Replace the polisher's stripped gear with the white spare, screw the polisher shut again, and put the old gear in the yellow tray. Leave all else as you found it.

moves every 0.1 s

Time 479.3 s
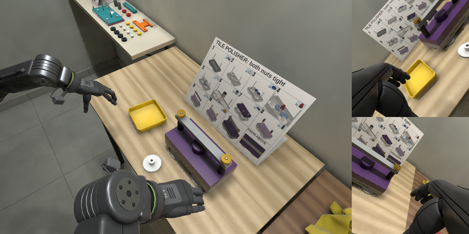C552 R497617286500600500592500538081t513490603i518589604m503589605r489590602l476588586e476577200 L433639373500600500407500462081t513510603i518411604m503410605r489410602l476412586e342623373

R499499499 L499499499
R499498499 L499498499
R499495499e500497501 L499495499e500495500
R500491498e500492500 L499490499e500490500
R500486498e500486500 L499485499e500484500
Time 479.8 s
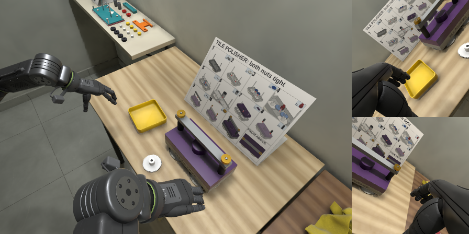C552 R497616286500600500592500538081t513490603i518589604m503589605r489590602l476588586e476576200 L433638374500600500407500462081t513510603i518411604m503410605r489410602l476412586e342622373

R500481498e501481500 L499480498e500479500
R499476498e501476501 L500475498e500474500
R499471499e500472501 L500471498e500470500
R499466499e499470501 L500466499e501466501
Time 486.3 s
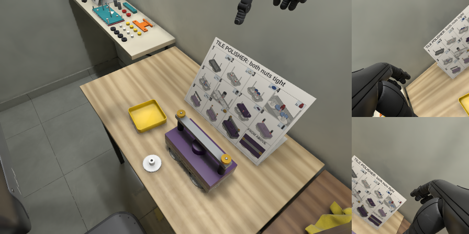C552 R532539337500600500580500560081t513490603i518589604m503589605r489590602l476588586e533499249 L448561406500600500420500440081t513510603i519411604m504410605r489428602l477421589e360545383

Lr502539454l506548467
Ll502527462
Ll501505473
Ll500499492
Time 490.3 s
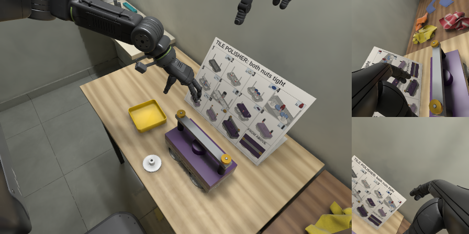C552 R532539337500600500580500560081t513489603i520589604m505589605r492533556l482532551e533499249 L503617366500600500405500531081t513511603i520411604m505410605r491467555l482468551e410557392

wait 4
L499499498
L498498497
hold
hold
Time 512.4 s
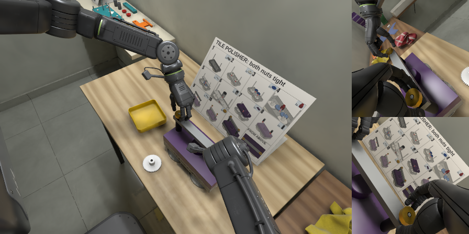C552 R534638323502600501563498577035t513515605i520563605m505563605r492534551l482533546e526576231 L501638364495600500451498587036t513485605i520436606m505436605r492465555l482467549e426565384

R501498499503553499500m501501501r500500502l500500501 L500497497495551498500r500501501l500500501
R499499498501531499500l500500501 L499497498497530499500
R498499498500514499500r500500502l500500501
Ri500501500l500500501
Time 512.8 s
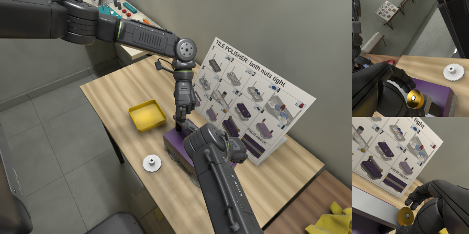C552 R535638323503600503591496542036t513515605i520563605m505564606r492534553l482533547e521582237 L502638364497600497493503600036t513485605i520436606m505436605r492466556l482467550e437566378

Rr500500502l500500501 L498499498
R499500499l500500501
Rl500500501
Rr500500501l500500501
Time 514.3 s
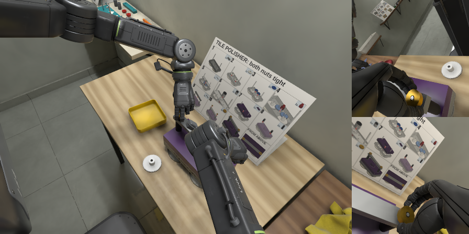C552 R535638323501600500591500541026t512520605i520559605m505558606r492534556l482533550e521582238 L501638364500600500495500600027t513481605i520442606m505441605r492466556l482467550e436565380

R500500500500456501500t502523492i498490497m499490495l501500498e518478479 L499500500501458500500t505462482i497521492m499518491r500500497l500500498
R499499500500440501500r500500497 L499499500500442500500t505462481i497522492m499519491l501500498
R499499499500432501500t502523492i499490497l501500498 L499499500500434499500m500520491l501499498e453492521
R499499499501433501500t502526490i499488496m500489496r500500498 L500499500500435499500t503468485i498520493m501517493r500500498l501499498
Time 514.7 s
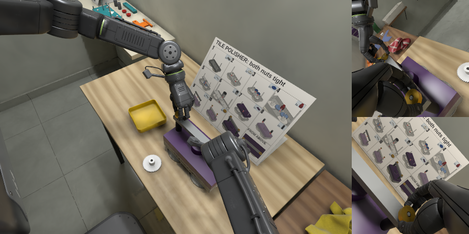C552 R535638323500600498557502582022t513523604i520558605m504557604r492534553l483533548e527574232 L501638364498600502446498584021t514477604i520443605m505442604r492466553l482467547e424564385

R499499499502437501500t502526490i499487496m501488495r500500498l500500498 L499499500499439498500t502474490i498516495m500514495r500500498
R500499499502442501500t501523491r500500498l500500498 L499499500498443498500t500482494i498511497m498510497r500500498l500500498e475497507
R501499500501446500500t502521493i498489497m501488496r500500498 L498499499498447497500t500489497i498508498m499506498r500500498l500500498
R502498501501448500500t503518494i498490497m500490497r500500498l500500498 L499499499499448497500t499492498i498506499m499505499r500500498
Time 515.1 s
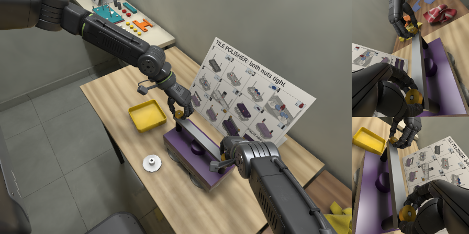C552 R535639322500600498494502600022t512523604i521557605m505558604r492534551l482533546e534561234 L501638364498600500406498535022t513478604i521443605m506442605r492466551l482466545e415562389

R502498501501445500500t502516495i498491498r500500498 L499499500500445498500t500494499i499505499m500504499r500500498l500500498
R500498500502438501500t500515496i498491498m500492498r500501498l500501498 L500499501501439498500t501497499i499504499m500504499r500499499l500499499
R499499500502431502500t498514496i498491498m500493498 L500500502501433498500t503497500m500504499l500499500
R499499500502428502500t497513496e485508562 L500500502502429498500t503495499i499506499m499507498r499498500e511542468
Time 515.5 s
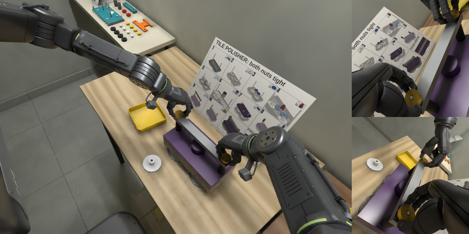C552 R535638323502600498436502577022t515524604i520559605m505557605r492534548l482534544e533563243 L501638364499600499403498475024t512478604i521443606m506440605r492466549l482466544e410574383

R498499500501440502500t497512497r499501499l500501499 L499499502502440499500t503489497i498508498m499509497
R498498500501461502500t497513496 L498499501502461499500t502482495i498511497m499511497r500499499
Rt498517494i498488497m501490497 Ll500500499
Rt498519494r500501499l500501500 Lt500483495m500508497r500499498
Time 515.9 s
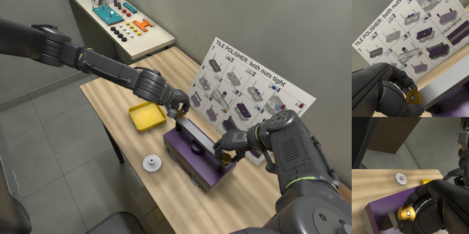C552 R535638323500600501407499536022t514523604i520559605m505557605r491535548l482535543e530564256 L502638364500600500428500431023t514478604i520444605m505443605r492464548l482465544e414582376

Lt499484496i499509498
Rt498515495i499490497m500491497 Lt499488497i499507498m500506498
Rt498510497i499493498m500494498 Lt499491498i499506499m500504499
R499499499500500498500t499505499i499497499m500497499 L498499500499500501500t499495499i499503499m500502499
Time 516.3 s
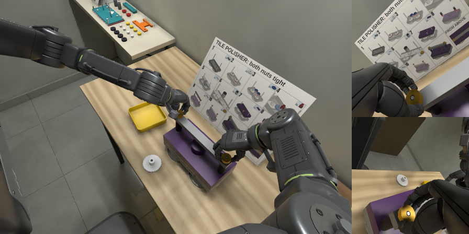C552 R535638323500600500406500534023t513523604i521558605m505558605r492536547l482535543e530564257 L501638364500600500429500429023t514478604i521443606m505442605r492464547l482465543e414582376

R498498498502500496500t501500500i499500500m501500500 L499498500498500503500t500499500i499500500m500501500
R498498498503513496500t501500500i500501500m500501500 L499498500497513504500t500501500i500499500m500499500
R498498498503535497500t500499500i500502500m500501500 L499498500497534503500t500502500i500499500m500499500
R498498498503554500500t500498500i500502500m500502500e511497450 L499499499497553501500t500502500i500498500m500498500
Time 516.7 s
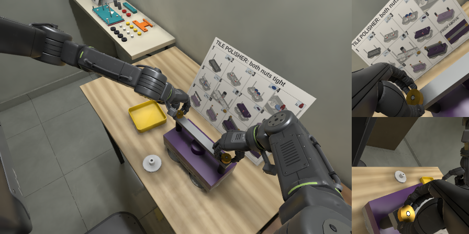C552 R535638323504600502411503545027t513521604i520560605m505559605r492536547l482535543e532563251 L501638364497600498422496438027t515480605i521441606m505441606r492464547l482465543e414580377

R499498498503566501500t500497500i500503500m500503500 L498499499497564499500t500503500i500497500m500497500
R498498498504567502500t500494500i500504500m500505500r500500501l500500502 L498498499497565498500t499504500i500495500m500496500r500500502l500501502
R497498499504562502500t500495500i500502500m500503500r500498505l500498504 L499498501497560497500m500496500r500502505l500501504
R496497500505556503500r500499504l501497504e502497475 L500497502497554497500t498502500i499498500r500501503
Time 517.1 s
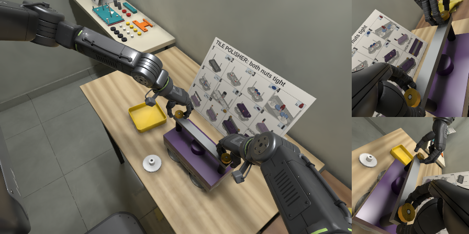C552 R536638322506600499460503592036t513516604i520564605m505564606r492535549l481535544e535560237 L501638363494600498400494502035t514484605i521436606m505436606r492464549l482466545e411570385

R494497501505554503500t500499500r500498504l501498504e492518475 L501497503497553497500r500502505
R495498501505557502500r500498503l500500502e482537475 L501497503498555497500m500501500r500501504l500500501
R498497501505563501500r500499503l500500502e474547482 L501497502497560496500r500501504l500500501
R502497501505568500500 L501497500496565496500l500500501
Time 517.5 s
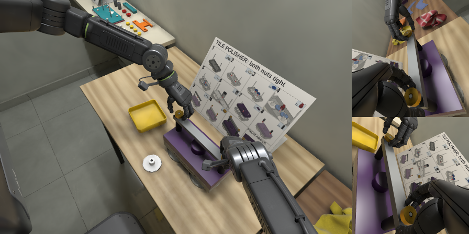C552 R534638322503600499519500598037t513515604i520564605m505564606r492533553l482533548e531567230 L501638364494600499418495557036t513485605i520436606m505436605r492466555l482466547e417564387

R503497501505572499500l500500501 L502496498495568496500l500500501
R503498500505575499500r500501501l500500501e469542522 L502497497495570497500l500500501e559504474
R502498499504566499500 L501497497495562498500l501501502
R501498498503545499500 L501496497496542499500e543495480
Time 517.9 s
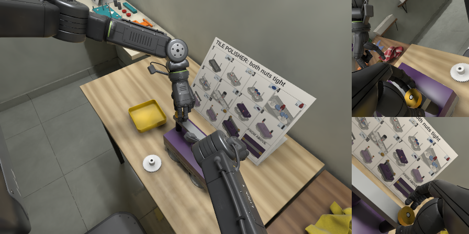C552 R535638323502600502581497558037t513515604i520564605m505564606r492534555l482533550e522581233 L501638364496600498476501597036t513485605i520436606m505436606r492466555l482467549e432566381

Rr500500501 L500497498498522499500e525495489
R498499498
hold
hold
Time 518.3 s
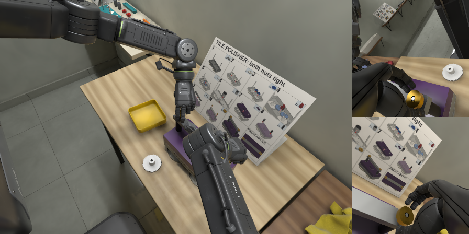C552 R535638323504600503591496540037t513515604i520564605m505564606r492534556l482533550e520584236 L501638364497600497495503600036t513485605i520436606m505436606r492466556l482467550e438565378

hold
R500500500498500502500t500505500i499495500m500494500 L499500500502501498500t500494500i500507500m500506500
R500501501497501504500 L499500500503501497500
Ri500495500m500494500 L498500500503500497500m500506500
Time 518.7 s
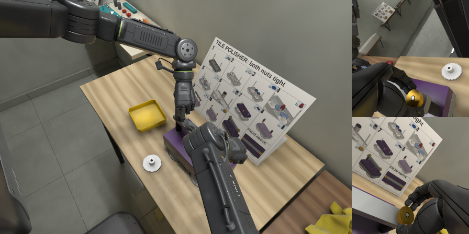C552 R535638323502600501592498540030t513518604i520560605m505560606r492534556l482533550e520583237 L501638364498600499496501600028t513481605i520441606m505440606r492466556l482467550e437565379

R500500500498496502500t500504500i500496500 L498500499502496498500t500493499i500505499m500504499
R500499499499477501500t501513497i499494499m500493498r500500499 L498500499501477499500t501483495i499510497m500508497r500500498l500499498
R500500499499456500500t503533487i498485495m499484493r500500498l501500498e520477478 L499500500501456499500t503474490i498514495m500512494l501500498
R499500499500439500500t506545473i497477490m499477487r500500497 L499500500500440499500t503479493i499511497m500509496r500500497l501500498
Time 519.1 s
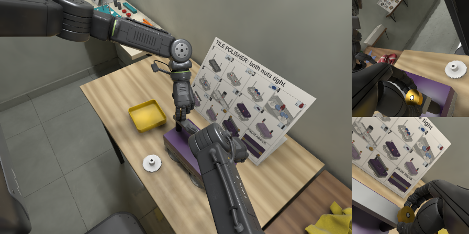C552 R535638323500600499583501556023t514521604i519556605m505556605r492534555l482533549e522581235 L501638364499600501478499597022t512478604i520443605m505442605r492466554l482467548e431565382

R499499499500432500500t504540478i498481492m499481490 L499499500500432499500t503483495i499510497l501500498e452492522
R499499498501433501500t503538481i499481493m500481491r500500498l501500498 L499499500499433499500t503483495r500500498l500500498
R500499498501437501500t500532485i500481494m502483493r500500498 L499499500499437498500t503485495i498510497m499508497r500500498l500500498e469490513
R501499499501442501500t498525490i500486496m502486495r500500498l500500498 L498499499498442498500t502488496i498508498m499506498r500500498l500500498
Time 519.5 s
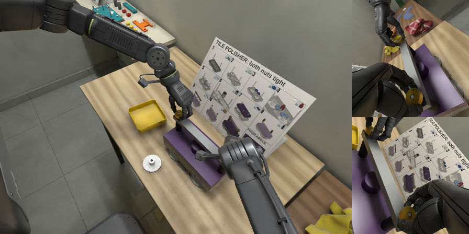C552 R534638323500600498525502597020t516524604i520556605m502557605r492534552l483533547e531569230 L501638364498600502419497559022t514477604i521442605m505442604r492467552l482467546e418562388

R502499499501445501500t496517495i499491498m503489497r500500498l500500498 L498499498498444497500t501488497r500500498
R503499499501446500500t497511497i499494498m501491497r500500498 L499499498499445497500t500484495i497511497m500508498r500500498l500499498
R503499500501442500500t497507498i499497499m500493498r500500498l500501498 L499499499500441497500t502477492i497515496m500512496r500499498
R502499500502436501500t497505499i499498500m500495499r500501498 L500499500501435498500m500513495
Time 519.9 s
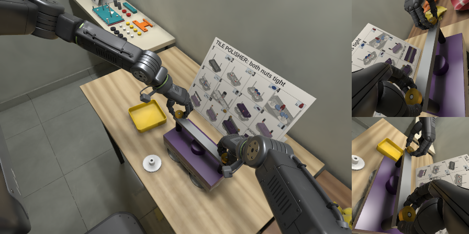C552 R535638323501600497466503594023t514522604i521557605m505558605r492533550l482533545e534561236 L501638364498600500400498504022t512476604i520442605m505441605r492466549l482466544e411568386

R501499500502431502500t496504499 L501499501501430498500r500499499l500499499
R499499500502428503500t498508498i498493499m500492498l500501500 L501499501501427498500t504481493m500513495r500499499e516541465
R498498499501442503500t500514496i498488497m500489496r499501499l500501500 L499499501502441498500t503482494i498512496m500509497
R498498499501463502500l500501499 L499499501502462499500t502485495i499510497m501506498
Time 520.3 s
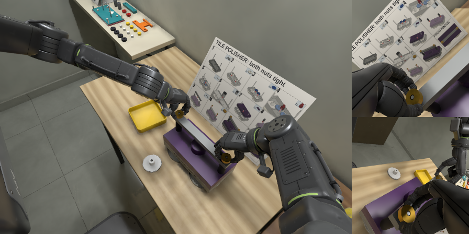C552 R535638323501600500412501547023t511522604i520558606m505557605r492534548l482534544e531565252 L501638364500600499423499437022t513478604i520443605m504443604r492465548l482465543e413581377

Rt501514496i499490497m500490496 Lt501488497i499507498m501504499r499499499
Rt501513497m500492497r500501499 Lt500489497m500503499
Rt501508498i499493498m500494498
Rt502510498m500493498r500501499 Lt500488497r500499499
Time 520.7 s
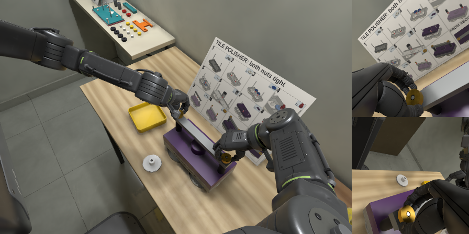C552 R535638323500600500406500533023t511522604i521557605m505557605r491535547l482535543e530565256 L501638364500600500434500425023t513479604i520443605m505443605r491464547l482465543e415583374

Rt502510498m500494498 Lt501487497m500504499
R499498498500500498500t501504499i499497499m500497499 L499499500499500501500t500494499i499503500m500502500
R498498498502500496500t499500500i500501500m500500499 L499498499498500503500t500501500i500499500m500499500r500501500
R498498498503515496500t500499500m500501500e508497478 L499498499497515504500i500499500
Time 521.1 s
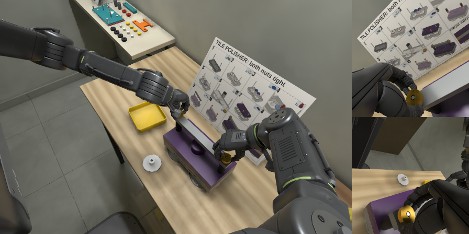C552 R535638323502600501406502534025t511521604i521559605m505558605r491536547l482535543e530565256 L501638364498600499434498425026t513480604i521442606m505442605r491464547l482465543e415583374

R499498498503537498500t500498500i500501500m500502500 L500498499497537502500t500502500i500499500m500498500
R499498498503556500500t500498500i500502500m500502500 L499498499497556500500t500502500i500498500m500498500
R499498498503567501500t500496500i500503500m500504500e511492447 L499498499497567499500t500504500i500496500m500496500e486463531
R499498498504568502500t501496500i499505500m500505500r500500501l500499503 L498498499497567498500i500496500m500495500r500502502l500500502
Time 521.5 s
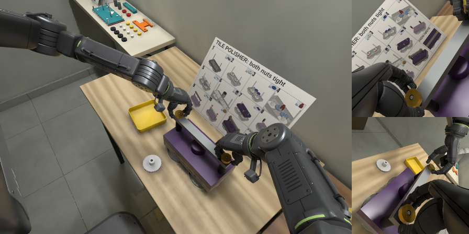C552 R535638323506600500439504579032t511518604i521562605m505562606r491536547l482535543e533563242 L501638363494600498404494473032t513483604i521439605m505439605r491465547l482465543e411576381

R497497499505563502500r500498505 L499498500497563497500r500501505l500501503
R495498500506558503500m500502500r500499504l500498505e497506470 L499498502497558497500t499502500m501498500l500502505
R494497501506557503500t501499500i500499500m500500499r500498504l500500503e486526472 L500497503497557497500m501500500r500500503l500501503
R495497501506560502500r500499504l500500502e476542475 L501497503497558497500r500500502l500500502
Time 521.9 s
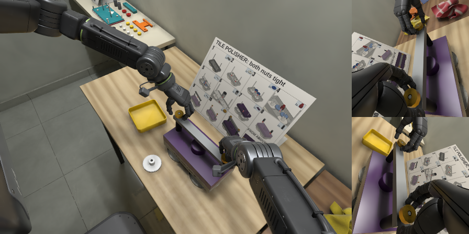C552 R534638322503600499498501600036t512516604i520565605m505564605r491534552l481533548e533563232 L500638364494600499407495537036t513485604i520437606m506436605r492466552l482467547e414565387

R499496501505565501500r500500504l501500501 L502496501496563496500r500500502l500500501
R501496501506570500500l501500501 L502496499495568496500l500500501
R502496501506573500500 L502496498494571496500r500500502l500500501
R502497500505574499500r500500501l500500501e465544525 L501497497494572497500r500500502l501500501
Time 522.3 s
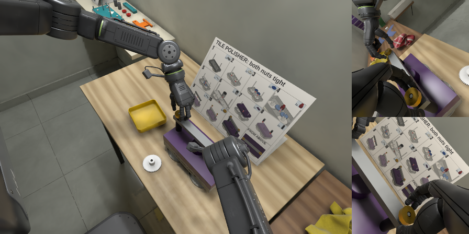C552 R534638323502600501565498576036t512516604i520564605m505564605r492534555l482534549e524578229 L501638365495600499455498589036t512485604i520437606m506436605r492466554l481467549e424566384

R501498499504559499500 L501496497495558497500e554498476
R500498499502538499500 L500496497497537498500l501500501
hold
hold
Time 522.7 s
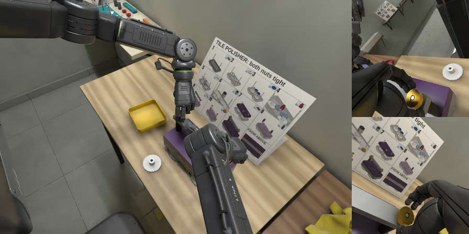C552 R535638323503600502590496543036t512515604i520564605m505564605r492534556l482533549e517586235 L501638364497600497494502600036t512485604i520437606m506436605r492466555l482467550e437565379

hold
hold
R500500500499500502500t500501500i500499500l500499501 L499500499501500499500t500499500i499502500m500501500
R500501500498500503500t500504500i500495500m500496500 L499501500503500497500t500495500i499506500m500505500
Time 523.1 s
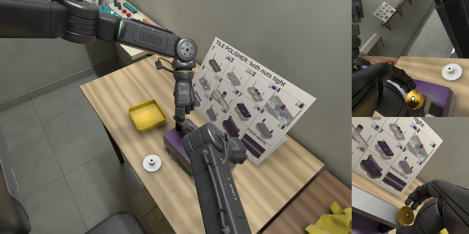C552 R535638323503600502591497542035t512516604i520563605m505564605r492534556l482533550e517586236 L501638364497600498495502600035t513485604i520438606m506437605r492466555l482467550e437565378

R500500500498500503500
R500500500498496502500t500504500i500495500m500496500 L499500499502496497500t500496500m500505500
R500500500499478501500t500504500i500496500m500496500 L499500499501479499500t500496500m500503500
R500500500499457501500m500499500 L499500500501458499500t501488497i500507498m499505498r500500499
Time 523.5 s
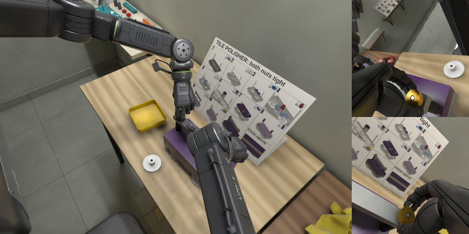C552 R535638323500600500586500552027t512519604i520558605m505559605r492534556l482532550e518585236 L501638364500600501484499599026t512480604i520442606m506441605r492466555l482467550e434565380

R499500499500440500500t502521494i498490497m500491497r500500498l501501498 L499500500500442500500t503473490i499515495m499512495r500500497l500500498e453497521
R499499498500432500500t505539481i497481492m500483492 L499499500500434499500t505462481i497522492m499519491
R500498498501433501500t506543475i497478490m500480490r500500497 L499499500499434499500t506463480i496522491m499519491
R500498498501436501500t504538480i497479492m500482492l501500498 L499499499499437498500t506463481i496524491m499520491r500500498l501500498
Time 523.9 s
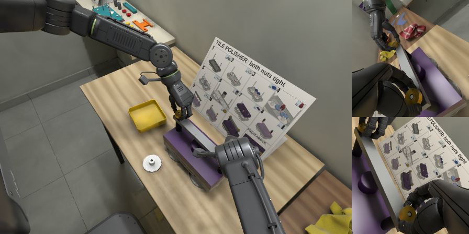C552 R534638323500600498531502595021t513524604i521556605m507558604r492534553l482533548e526575229 L501638364498600502426497567021t513476604i518442605m503443604r492466553l482467548e421564387

R501498499501440501500t504534483i497481493m499483493r500500498 L499499499499441498500t504468485i498521493m500517494r500500498e473500506
R502498499501441500500t504528487i497485495m497486495r500500498l500500498 L499499498498442497500t501474489i500518494m502513495r500500498l500500498
R503498500501441500500t503521492i499489496m498489496r500500498l500500498 L499499498499441497500t499481493i499514496m502508497r500500498l500500498
R502498500502436501500t501513496i500492498m499493498r500500498 L499499499500437497500t499487496i498511497m501507498r500500498
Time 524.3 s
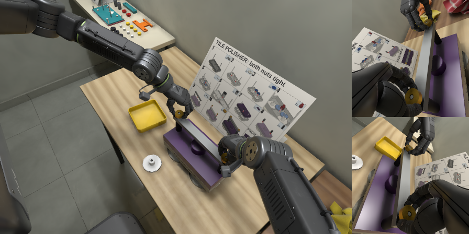C552 R535638323501600497468503595022t515524604i519558605m505558604r492534551l482533546e533565233 L501638364498600500401498511021t511476603i520443605m504442605r492466550l482467545e412566387

R501498501502432502500t498508498i500494499m500496499r500500498l500500498 L500499500501432498500t501492498i498508498m501506499r500500498l500499498
R500498500502428502500t496507498m500495499r500500498 L500499501501429498500t503495499i499507498m501505499r500499498e505542469
R499498500502432502500t496512497i498490498m500493498r500501498l500501498 L500499501501432498500t504497500i499506499m501504499
R499498500501450502500t497515495i498488497m500491497r500501498 L499499501502450498500t503497500i499505499m500503499
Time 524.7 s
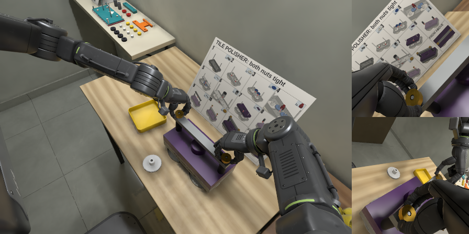C552 R535638323501600500413501549023t514523604i520558605m505559605r492534549l482534544e531567248 L501638364499600499418499443024t512479604i521443605m505442605r492466548l482466544e411579379

Rt499522491i498484495m500487495 Lt502492498i498507498m500505498r500499500
R499498500t500525490m500487495r500501499l500501499 Lt502486497i498509498m500506498
Rt501526489i497482494m499484494 Lt502487497r500499499
Rt501525490 Lt502487497l500499499
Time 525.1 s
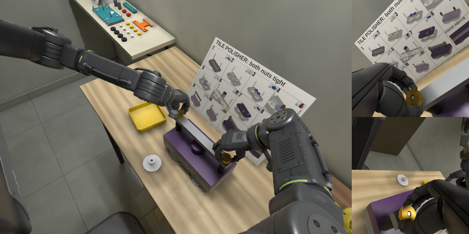C552 R535638323500600500406500534021t513524604i521557605m504558604r492535547l482535543e529567256 L501638364500600500429500430023t512479604i520443606m505443605r492465548l482466544e414583375

Rt500523491i497484495m500486495r499501499 L499499500500499500500
Rt500519494i498488497m501490497 Lt502490498i498508498m500504499r499499499
Rt500512496i499492498m500494498r500501500 L499499500t501493498i499505498m500503499
R498498499501500498500t500504499i499498499m499498499r501500500 L499498499498500502500t500498500i500502500m500501500r500500501
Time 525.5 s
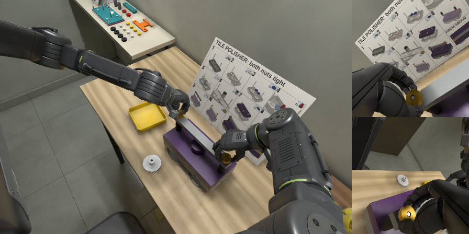C552 R535638323500600500406500534023t513523604i521557605m505558605r491536547l482535543e529567256 L501638364500600500429500429024t512479604i520443605m505443605r491464547l482465543e414583375

R498497499502504497500t500499500i499500500m499500500 L499498499497504504500t500501500i500499500m500499500r501501501
R498497499502523497500t500499500i500501500m500501500r500499500e509498472 L499498499497523503500t500501500i500499500m500499500
R498498499502543499500t500499500i500501500m500502500 L499498499497544502500t500502500i500498500m500498500
R498499498503559500500t500499500i500502500m500503500 L498499499497560499500t500502500i500498500m500497500e486467529
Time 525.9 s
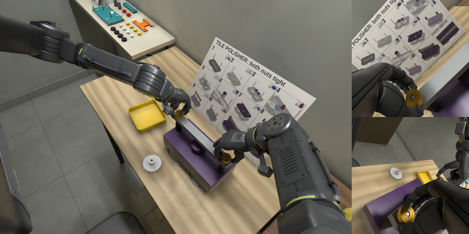C552 R535638323504600500418503557027t513520604i521560605m504560605r492535547l482535543e531566249 L501638364495600498413495451028t512481604i521441606m505440605r492465548l482465543e413580378

R498499498503566501500t500494500i499504500m500505500r500500501l500500501 L498498499497567498500t500505500i500494500m500495500r500500501l500501502
R498498498504568502500t500494500i499505500m500503500r500498503l500499503 L498498499497568497500t500504500r499501504l500501503
R496498499504566503500t500496500m501502500r500499505l500498505e498504462 L499497501496566497500i499497500m500497500r499501503l500502504
R495498500505564502500i500501500l500499503e487521467 L500497503496563497500m500499500l500501502
